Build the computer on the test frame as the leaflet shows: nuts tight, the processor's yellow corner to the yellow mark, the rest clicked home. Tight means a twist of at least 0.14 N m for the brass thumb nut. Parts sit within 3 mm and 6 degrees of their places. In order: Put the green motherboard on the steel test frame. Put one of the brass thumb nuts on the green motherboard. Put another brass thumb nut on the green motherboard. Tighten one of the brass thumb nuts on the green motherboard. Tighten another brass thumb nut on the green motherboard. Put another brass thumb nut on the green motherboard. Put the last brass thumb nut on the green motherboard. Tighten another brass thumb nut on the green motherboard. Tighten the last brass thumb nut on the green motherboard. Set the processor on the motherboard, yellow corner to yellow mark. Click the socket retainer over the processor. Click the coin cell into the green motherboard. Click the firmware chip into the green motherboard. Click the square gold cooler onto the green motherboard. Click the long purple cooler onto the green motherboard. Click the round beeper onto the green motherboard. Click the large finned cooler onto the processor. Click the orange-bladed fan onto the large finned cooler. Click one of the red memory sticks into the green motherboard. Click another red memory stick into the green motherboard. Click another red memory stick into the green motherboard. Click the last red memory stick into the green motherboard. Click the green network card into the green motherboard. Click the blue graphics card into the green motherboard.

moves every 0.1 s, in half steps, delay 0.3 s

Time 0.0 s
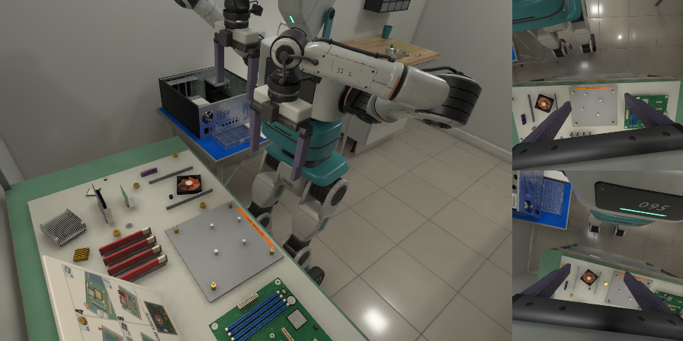C540 R491597456500600500568500427128e448544517 L519613390500600500569500427128e591557372

hold
B500500506
B500500521
B500500539
L503500499 B500500550
L503500499 B500500552
B500500543
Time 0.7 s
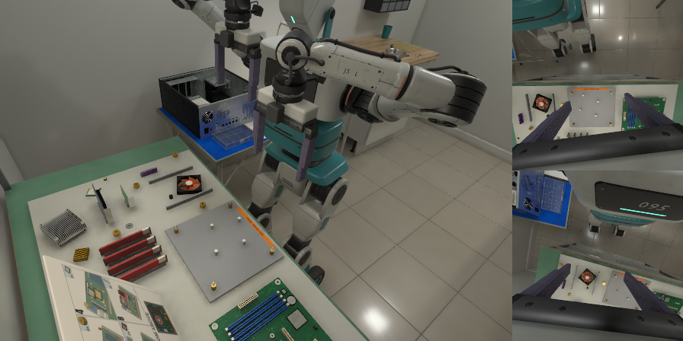C540 R493597452500600500573500431128e447544510 L525613388500600500573500431128e599557374

R500500500 B500500526
B504500509
R497500501 L497500501 B515500500
B530500498
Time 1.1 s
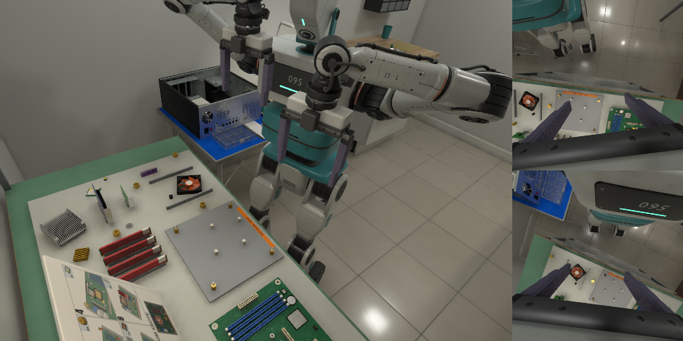C540 R499597444500600501581500441128e446544496 L540613384500600500581500441128e614557380

B540500499
B539500500
B527500500
B510500499
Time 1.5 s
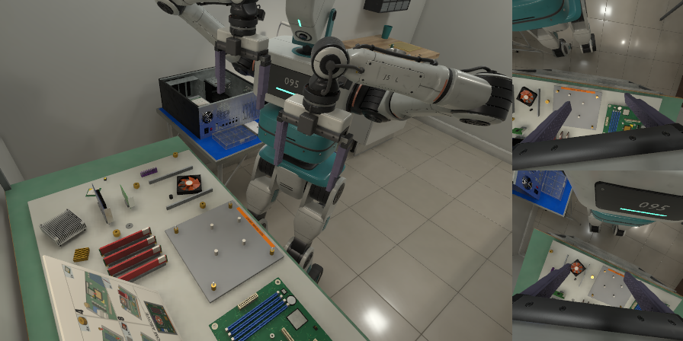C540 R492597436500600500581500441128e439544487 L533613376500600500581500441128e607557371

B500500492
B497500479
B499500466
L494502498 B500500454
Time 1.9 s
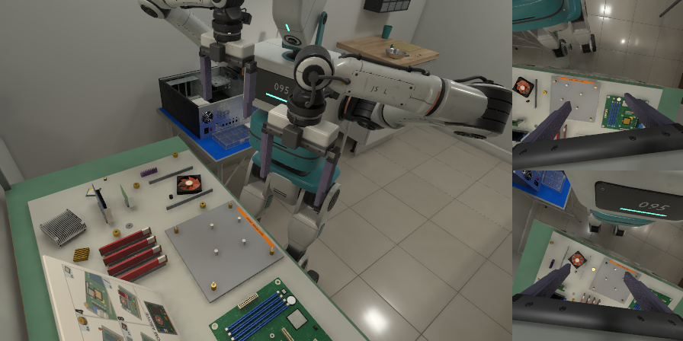C540 R488597430500600501580500440128e435544482 L528613370500600500580500440128e601557365

R497500501 B500500444
B500500436
L499498502 B501500431
B501500427
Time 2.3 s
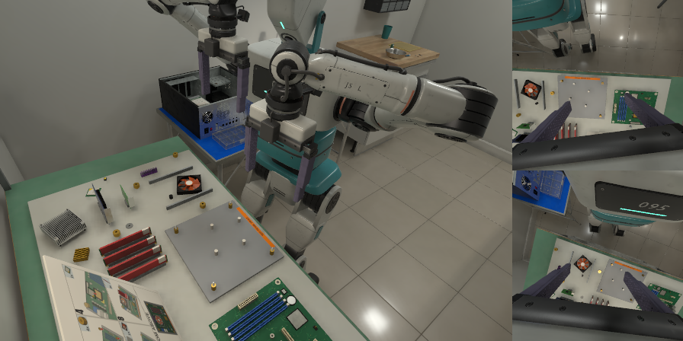C540 R482597439500600500572500430128e437544497 L513613374500600500572500430128e586557359

B500500425
B500500426
B500500430
B500500436
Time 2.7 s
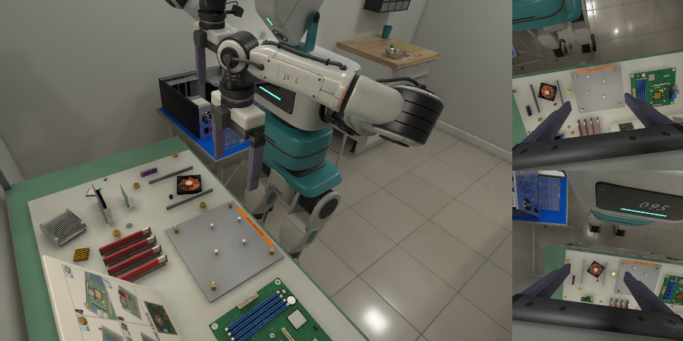C540 R475597454500600500555500416128e444544521 L491613384500600500555500416128e558557353

B500500443
B500500453
B500500464
L503500499 B500500476
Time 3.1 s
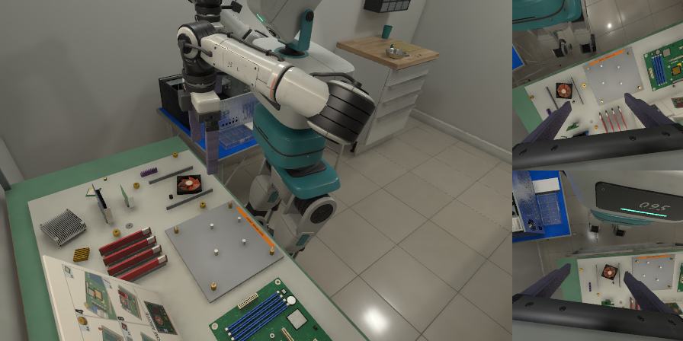C540 R471597469500600500537500407128e454544541 L473613397500600500537500407128e533557354

R501500498 B500500489
L501500498
R501500498
hold
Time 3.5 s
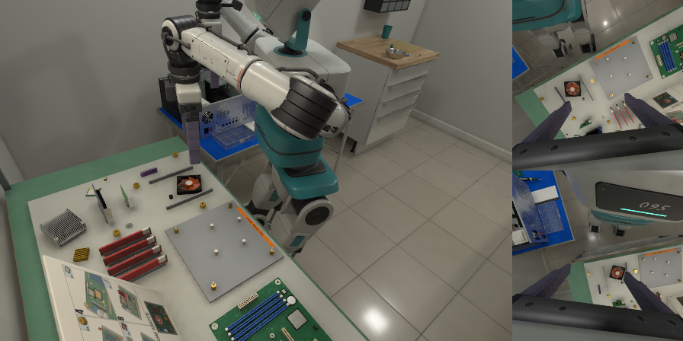C540 R471597475500600500529500404128e459544548 L467612403500600500529500404128e524557355

hold
R487514527500502500500 L519510473500510500478
R472530553500506500500 L540522445500522500460
R466542568500508500500 L549530431502528501460
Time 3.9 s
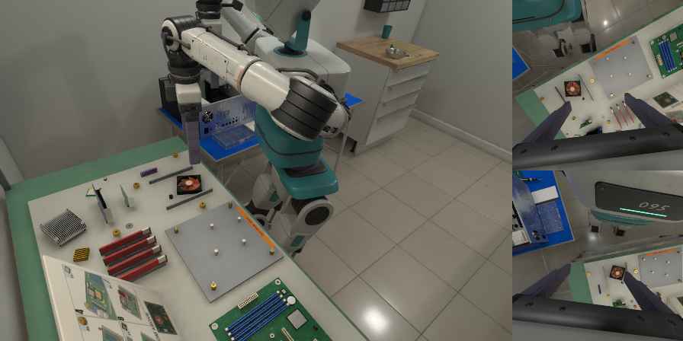C540 R471597475500600500530500404128e459544548 L467612403500600500530500405128e524557355

R464548572500508500500e503542577 L553536427502530501460
R462552573500508500500e510544577 L556538426500532500460
R463554571502508501500 L556540426501532498460
R464556572502508501500 L554542425501530498460
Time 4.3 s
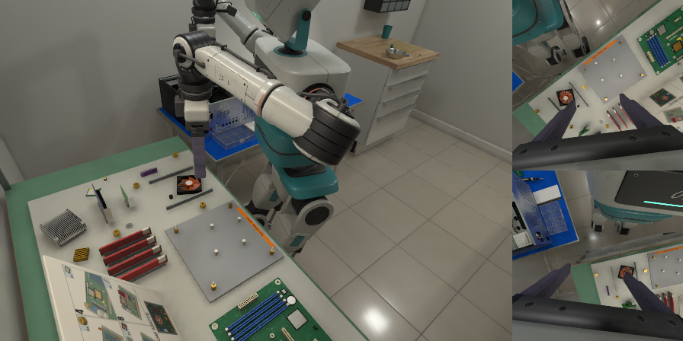C540 R464605489501600500525500403128e458552562 L477619389499600502511502401088e538567346

R463556571502508501500 L554542425501530498460
R463558569501508503500 L554540425498530499478
R466558568501506503500 L553542427498530499500
R469556561500506500500 L553542427501532498500
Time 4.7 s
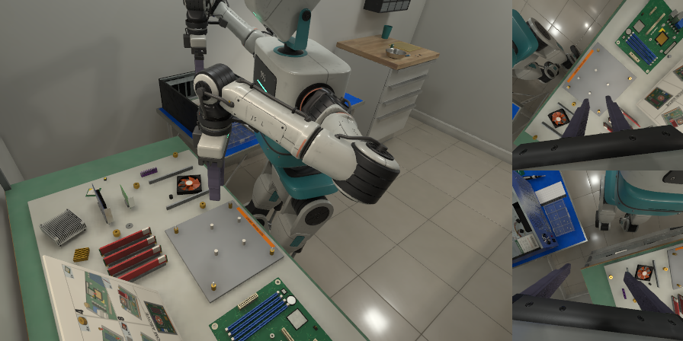C540 R456618504501600500519500402128e461564578 L489628372500600503487503401019e555580341

R473550550500506500500e531534541 L554544425501532498500
R484530528e518516520 L554544425500530500500
R496508509 L553544427500530500500
R500500500502500501500 L552546426498530499500e550540520
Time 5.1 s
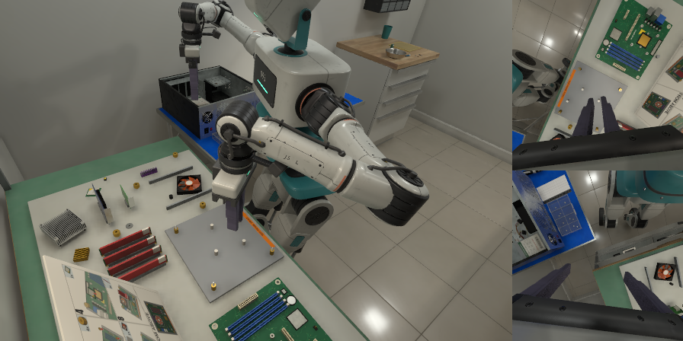C540 R449630518500600499514499401128e468575590 L501637356501600504464504407018e572591342

L552546426499530497500
L552546426501530498500
L553546427500530500500
L553546429498530499500
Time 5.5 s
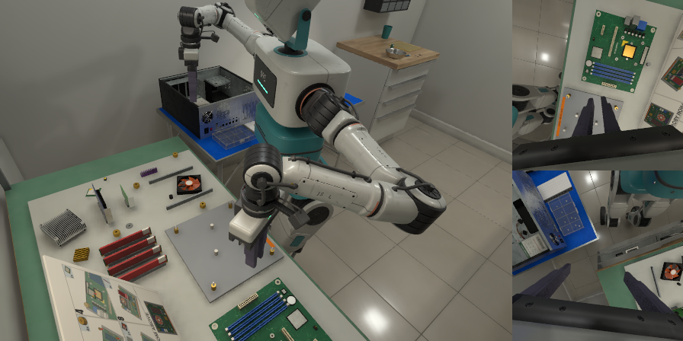C540 R448631519500600500514500401128e469576590 L513647340502600504444504417018e583600346

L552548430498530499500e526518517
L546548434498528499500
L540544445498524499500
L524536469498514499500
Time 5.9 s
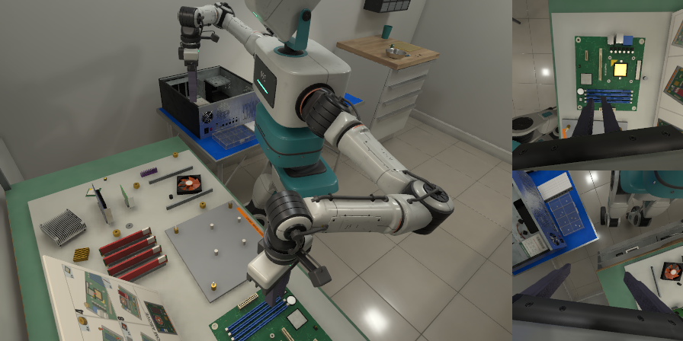C540 R449631519500600500514500401128e469576590 L523656326503600504429505429018e589602349

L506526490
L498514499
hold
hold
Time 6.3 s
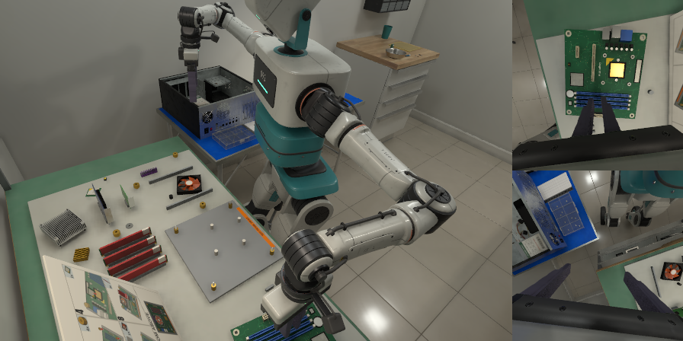C540 R449631519500600500514500401128e469576590 L530666317504600504420505440018e592604351

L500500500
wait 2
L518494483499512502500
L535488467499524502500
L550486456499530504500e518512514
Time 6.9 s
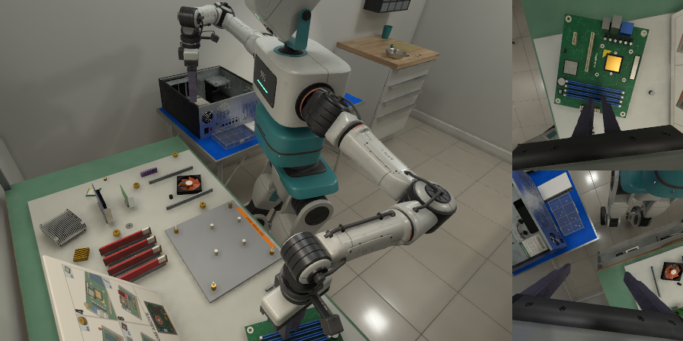C540 R448631519500600500514500401128e468576590 L530667317504600503420505440018e593604351

L554488451498534506500e518512514
L551494454498532506500e516510513
L544502462497528503500e511506509
L524512477497516501500
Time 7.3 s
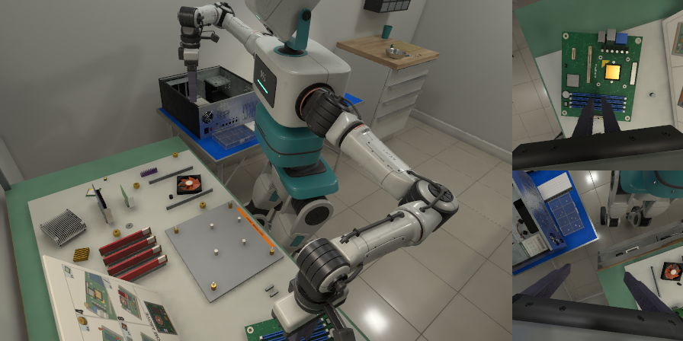C540 R448631519500600500514500401128e469576590 L537664311503600502412503452018e595605353

L507520492
L500514500
L500506500
hold
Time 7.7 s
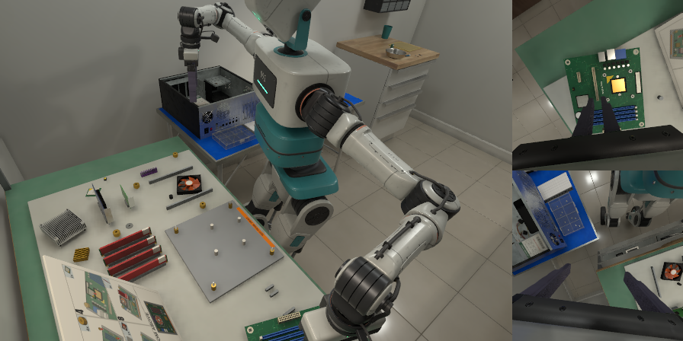C540 R449631519500600500514500401128e469576590 L546665302500600500404500470018e598607356

hold
hold
L499508497504500501500
L500518494507498503500
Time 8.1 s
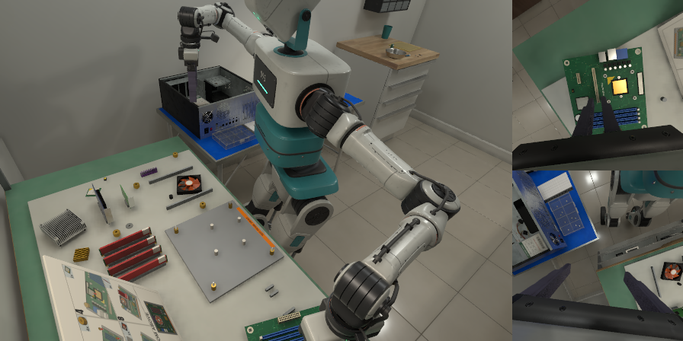C540 R448631519500600500514500401128e468576590 L546667302500600500405500470018e598607356

R500500500 L500526494
L501526498502500501500
L499518502
L500508500
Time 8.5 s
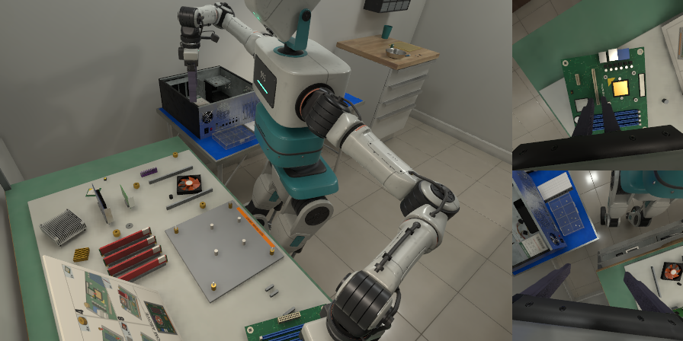C540 R448631519500600500514500401128e469576590 L546670301499600504405500469018e597607355

L500504500
hold
L500500500
L500500500500500500482
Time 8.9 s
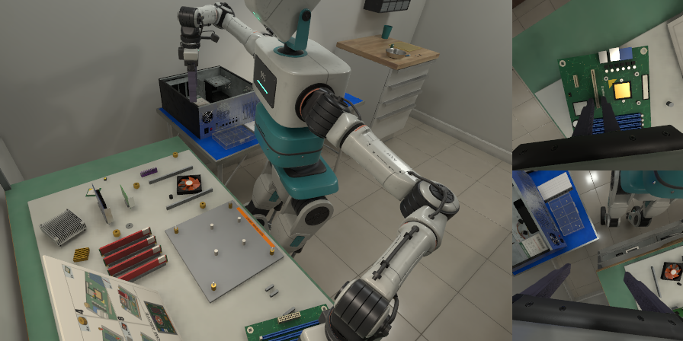C540 R448631519500600500514500401128e469576590 L546673302499600504405500470018e597607355

hold
hold
hold
hold
hold
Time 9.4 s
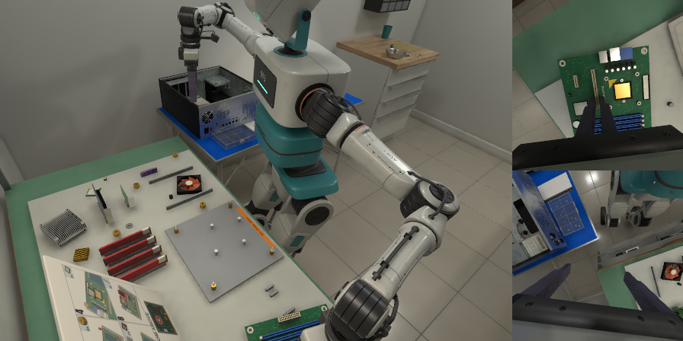C540 R448631519500600500514500401128e469576590 L546673302499600504405500470007e597607355

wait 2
L500490500
L500480500
L498464499
L496454505e498502499
L478458532499496502500e506510507
L460470562497492501500e508510507
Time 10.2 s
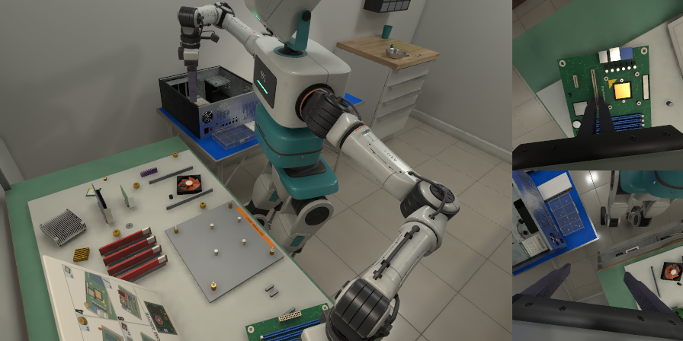C540 R448631519500600500514500401128e469576590 L546671302499600504405501470007e597606355

L447478582498490499500e510506508
L442480591500490500500e506494502
L441482593502490501500e500482496
L440484595502488501500e493482491
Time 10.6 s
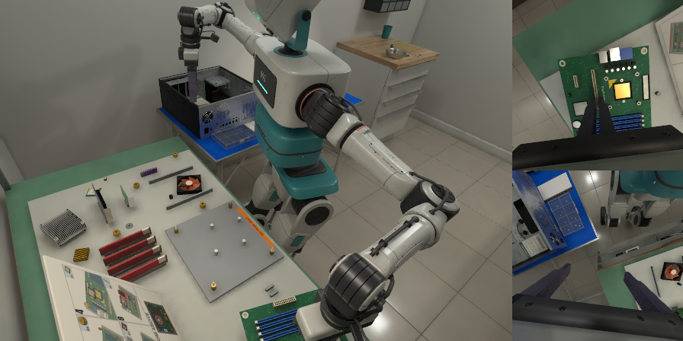C540 R449631519500600500514500401128e468576590 L540663310499600502406500466007e598608356

L438488596499488502500e484490487
L440492596500488500500e475492481
L440494595500490500500e467484476
L438496594502490501500e454480471
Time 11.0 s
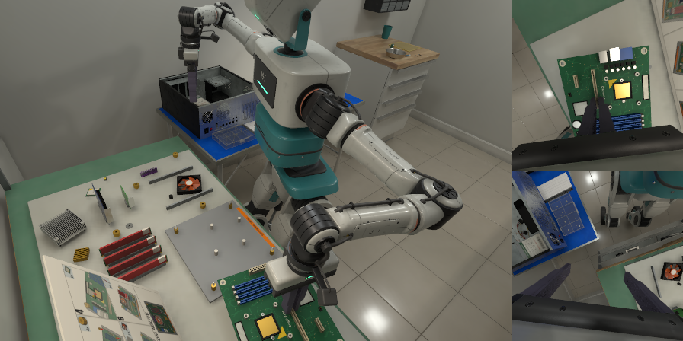C540 R448631519500600500514500401128e468576590 L527660331500600502409500458007e597605354

L438498596502488501500
L438500596499488502500
L440502596499488502500
L440504595500490500500
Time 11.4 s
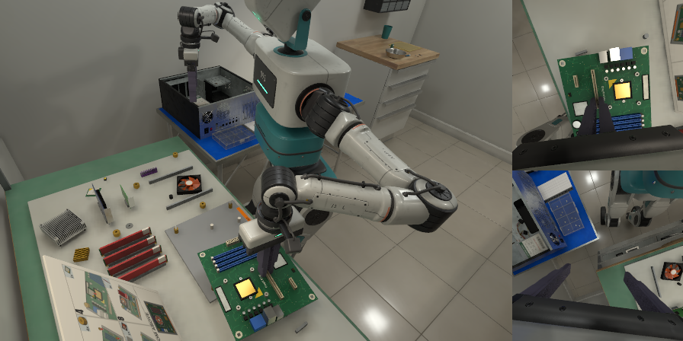C540 R448631519500600500514500401128e468576590 L514659351500600501413501450007e587600348

L443506587500490500500
L450510575502490501500
L471516546
L489520517
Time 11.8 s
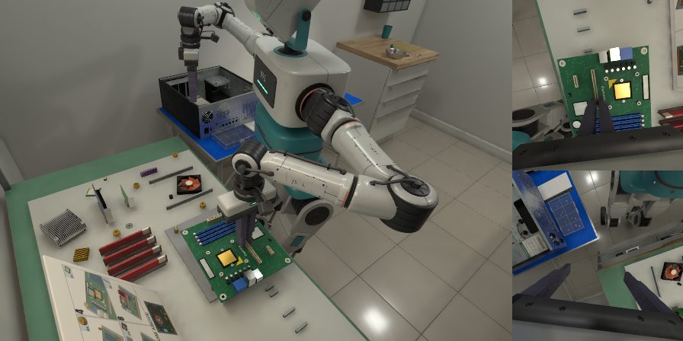C540 R449631519500600500514500401128e468576590 L501660372501600499418500443007e567591341

L497512501
L499504497
hold
hold
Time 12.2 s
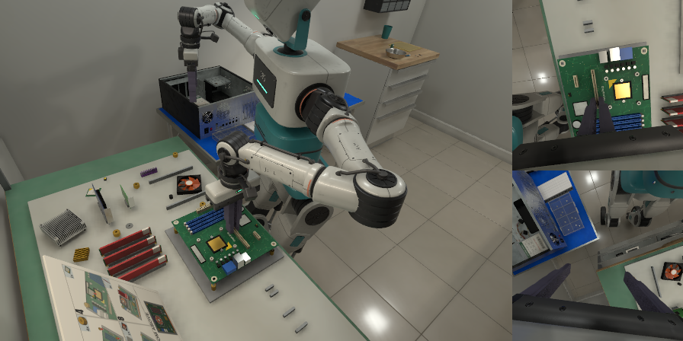C540 R448631519500600500514500401128e469576590 L496664380501600501420501440007e559589340

hold
L498498499497500501500
L496500499
L498502499497500501500
L500504500
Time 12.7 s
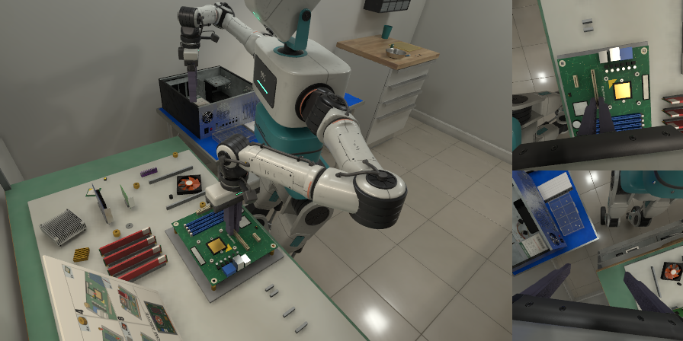C540 R448631519500600500514500401128e469576590 L496665379500600501420501440007e559589340

L500504500
L500504500
L500504500
hold
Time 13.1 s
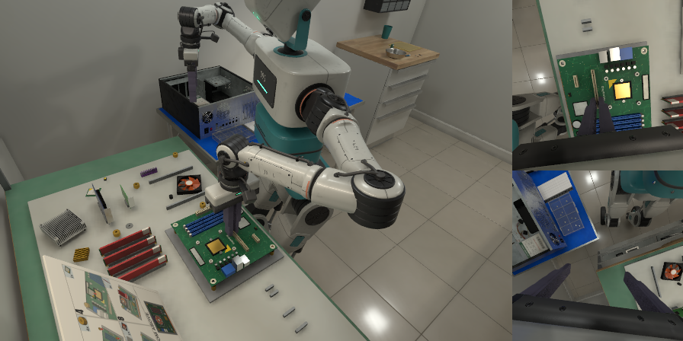C540 R448631519500600500514500401128e469576590 L496666379500600499420500440007e559590340

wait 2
L498500499
L498506499
L500508500
L500506500
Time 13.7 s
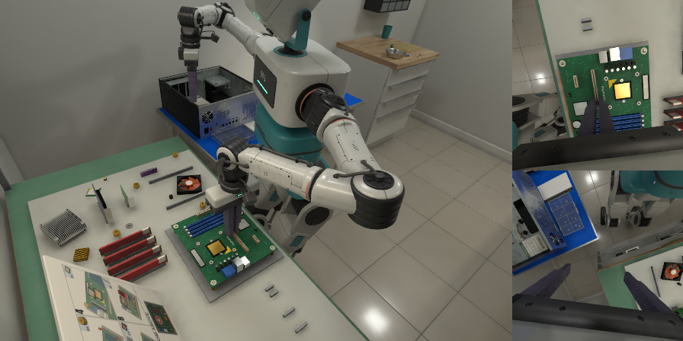C540 R448631519500600500514500401128e469576590 L496667379500600499420500440007e559590340

L500502500
hold
hold
hold
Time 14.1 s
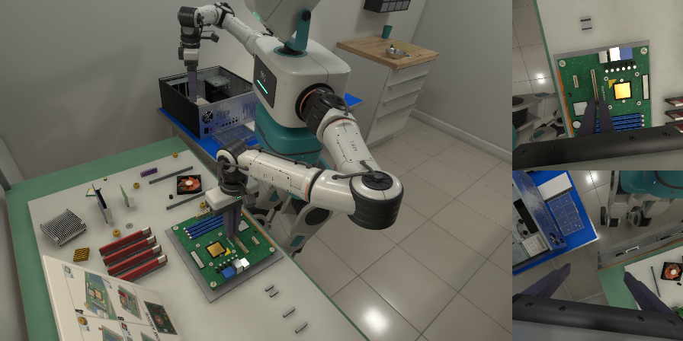C540 R449631519500600500514500401128e469576590 L496668379500600499420500440007e559590340

L500498500
hold
L500500500500500500510
L500500500500500500506
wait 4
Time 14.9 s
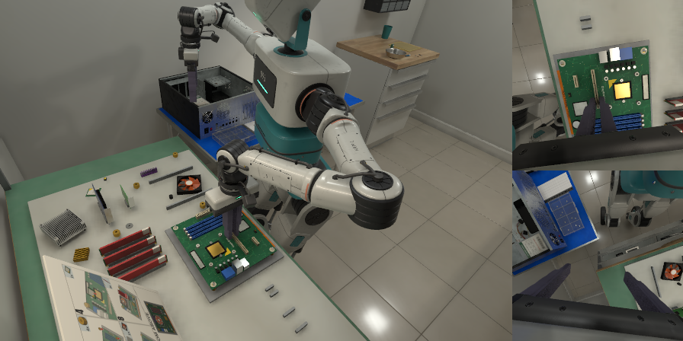C540 R448631519500600500514500401128e469576590 L496668379500600499420499440017e559590340

hold
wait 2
L500480500e504488501
L496462500500496500500
L467460502500472500500
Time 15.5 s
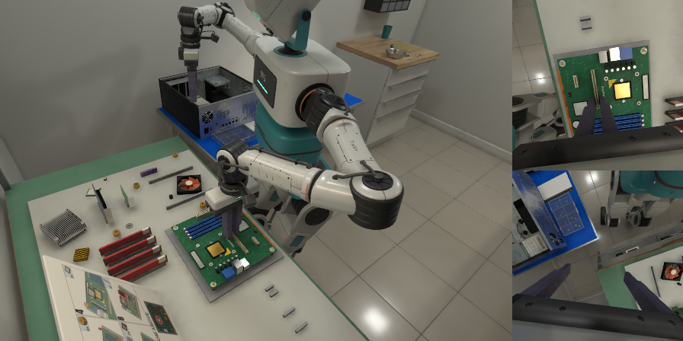C540 R448631519500600500514500401128e469576590 L496668379500600499420499440013e559590340

L435470500500444500515
L416480500500428500500
L409488500500422500500
L407492501500420500500
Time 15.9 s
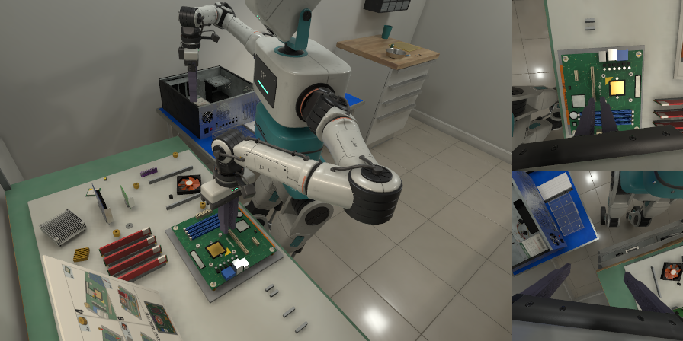C540 R449631519500600500514500401128e469576590 L489661379500600499435499424013e552585340

L405496500499420502500e418476521
L405498500499420502500e423478525
L406500499499418502500e426486528
L407502501501418503500e426492533
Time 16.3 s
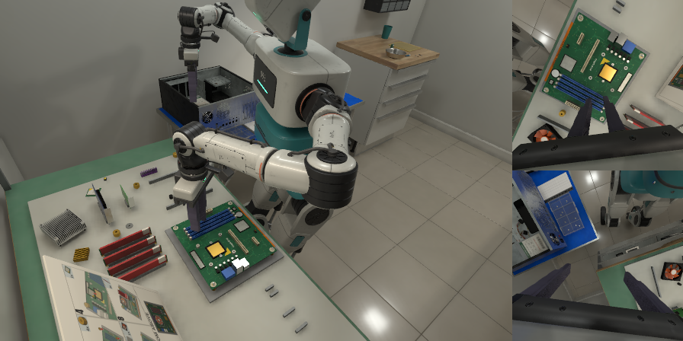C540 R448631519500600500514500401128e469576590 L468659379501600499489499401028e533580343

L408502499499420502500
L406502499499420502500
L405504500499420504500
L406506499499420504500
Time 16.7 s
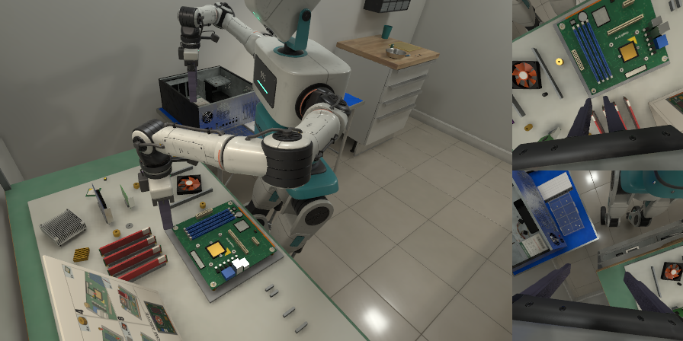C540 R448631519500600500514500401128e469576590 L448659379501600500549499413028e515578351

L410510498499420502500e431512558
L415520498499424502500e433520564
L425530498499434502500e442526563
L456532497499462502500e467526539
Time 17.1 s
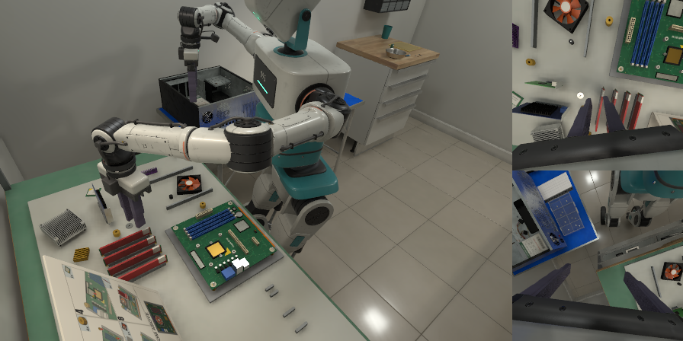C540 R448631519500600500514500401128e469576590 L427660379501600500590499456028e499581363

L484526498e491518511
L499516497e501508498
L501506498499500502500
hold
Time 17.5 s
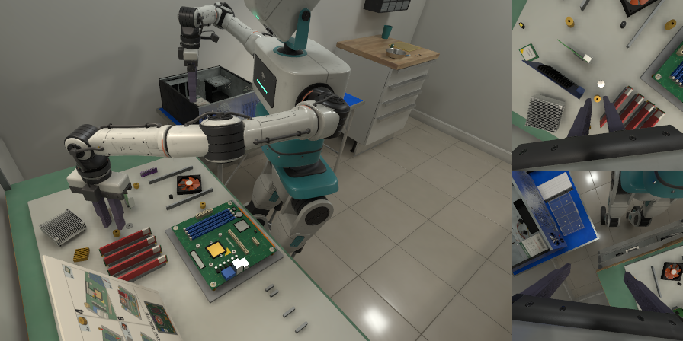C540 R448631519500600500514500401128e469576590 L417666379501600500599499486028e490586372

hold
hold
hold
L499510497
L499520497
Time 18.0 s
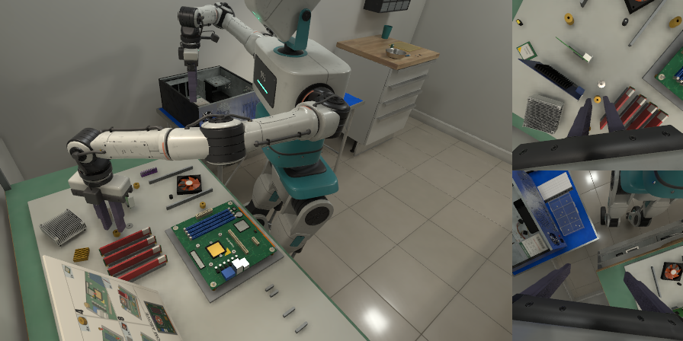C540 R448631519500600500514500401128e469576590 L417667379500600500599500486028e490586372

L498526499
L499524502
L499516502
hold
L501502498
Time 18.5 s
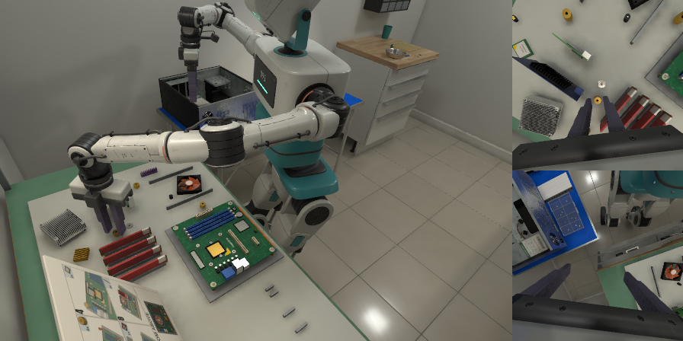C540 R448631519500600500514500401128e469576590 L417671379500600500599500486028e490588372

L501502498500500500472
hold
L500500500
hold
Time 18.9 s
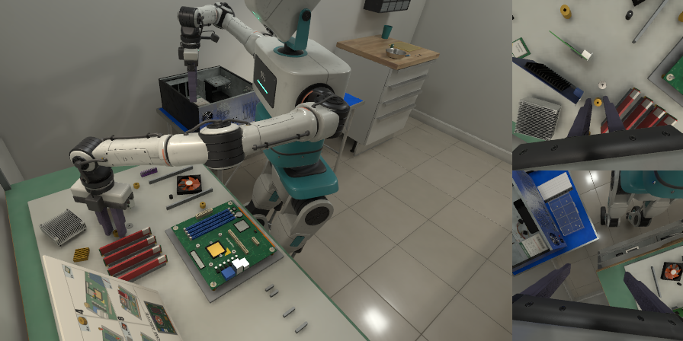C540 R448631519500600500514500401128e469576590 L416673379500600500599500486028e490590372

hold
hold
hold
hold
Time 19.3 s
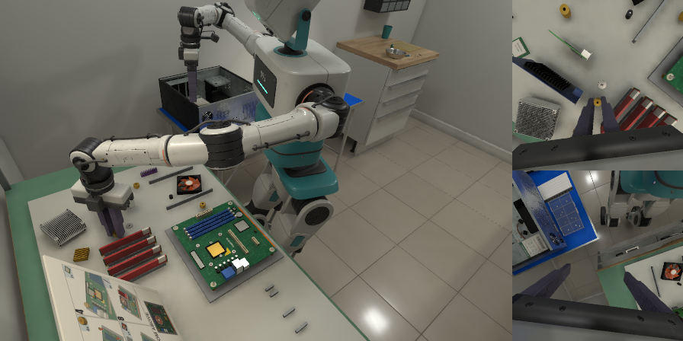C540 R448631519500600500514500401128e469576590 L416673379500600500599500486017e490590372

R493514474500492500480 L500488500
R486528445500482500460 L503474499
R481540430500476500500 L519456490500490500500
R479548425500476500460 L539444479501478498500
R481552425500476500500e448496431 L560442468501470498500e556454447
R479552425499476502460e454500432 L574454461502462501500e570456438
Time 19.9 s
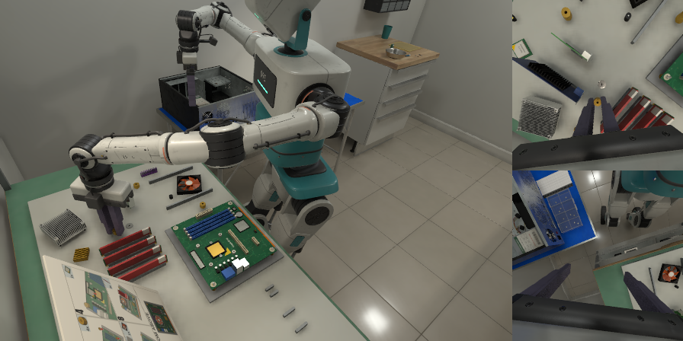C540 R446635511500600500522500403128e461574582 L417669379500600499599500487017e492586370

R479554425499476502460e457508431 L584472456502456501500e579468437
R481556425497476501460e461516430 L590486454501454498500
R480556427497476501460 L592490453501452496500
R481556430499478502460 L592492453501452498500
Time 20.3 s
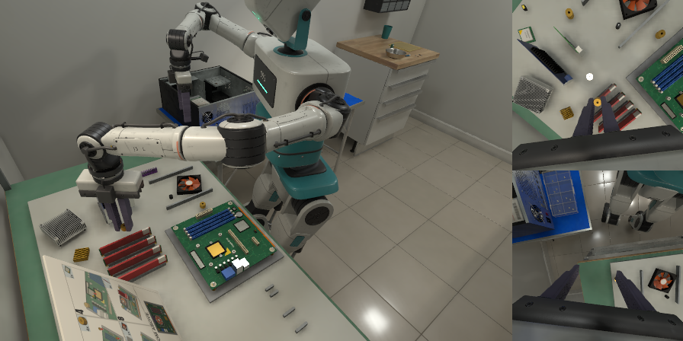C540 R442647495500600501540501408088e450575566 L431658371499600500599501512017e507577357

R482554437499480502480 L593492451501452498500
R486550449497484501500 L590492452501452498500
R490540470497490501500 L590490452501452498500
R495528491 L590492452499452497500
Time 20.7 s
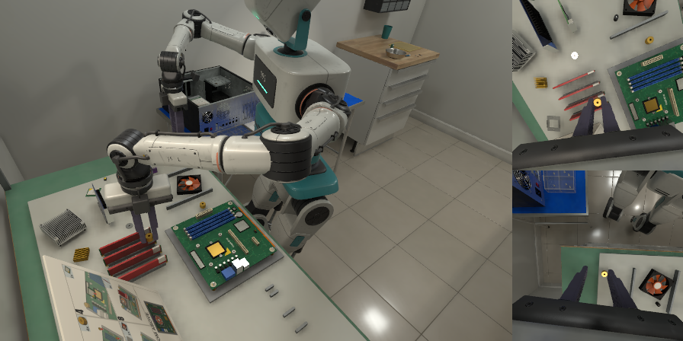C540 R438659479500600501555501417048e443580551 L451656361499600500588501547017e527576346

R498514499 L590492452499452497500
R500506500 L590492454501454498500
L582494458501456498500
L571498464499462497500
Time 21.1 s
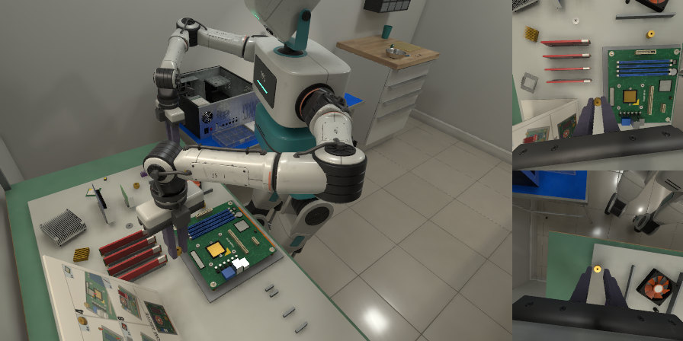C540 R436667474500600500561500420028e442583547 L471654350500600500566501575017e548581341

L541510478498478499500
L514520493
L501516498
hold
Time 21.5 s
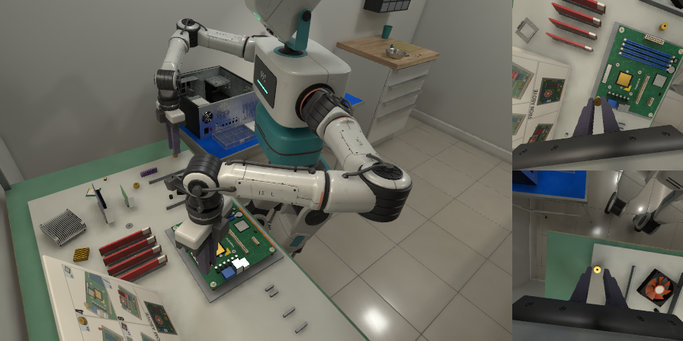C540 R436668473500600500560500420028e442584547 L487653342500600500540500592017e563588340

hold
hold
hold
R501508503
